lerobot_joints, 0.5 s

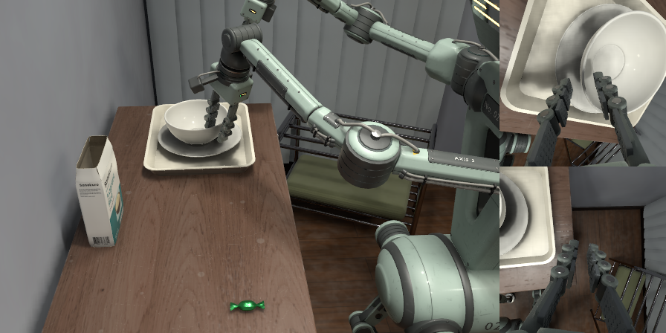R joints 90 61 -56 90 -110 107 35, 614 -431 951, 38 -15 -91, -26 -96 5, 15. L joints 94 -6 -71 53 -101 87 98, 664 -172 873, 22 -26 -94, 60 -72 34, 34. Torso joints 217. Camera 649 818 1443, -5 -82 -56, -100 6 0
{"right_j1.pos": 89.8, "right_j2.pos": 60.7, "right_j3.pos": -56.0, "right_j4.pos": 89.5, "right_j5.pos": -109.6, "right_j6.pos": 107.1, "right_j7.pos": 34.8, "right_grip.pos": 13, "left_j1.pos": 94.2, "left_j2.pos": -6.0, "left_j3.pos": -71.5, "left_j4.pos": 53.0, "left_j5.pos": -100.6, "left_j6.pos": 87.2, "left_j7.pos": 97.9, "left_grip.pos": 29, "t1.pos": 216.8}

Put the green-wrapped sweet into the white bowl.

{"right_j1.pos": 89.8, "right_j2.pos": 60.6, "right_j3.pos": -56.0, "right_j4.pos": 89.5, "right_j5.pos": -109.7, "right_j6.pos": 107.1, "right_j7.pos": 34.8, "right_grip.pos": 13, "left_j1.pos": 96.3, "left_j2.pos": -3.2, "left_j3.pos": -70.2, "left_j4.pos": 56.5, "left_j5.pos": -99.0, "left_j6.pos": 90.2, "left_j7.pos": 98.2, "left_grip.pos": 29, "t1.pos": 216.7}
